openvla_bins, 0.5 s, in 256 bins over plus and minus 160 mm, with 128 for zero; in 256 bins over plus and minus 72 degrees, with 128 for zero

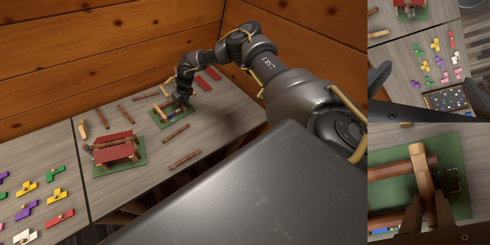R -19 -114 869, -12 42 90, 81 -48 33, 20. L -497 8 285, 0 57 82, 0 82 -57, 110. Base. Camera 1502, 0 -57 -82

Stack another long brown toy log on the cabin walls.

128 127 126 128 128 128 83 128 128 128 128 128 128 255 128 128 128
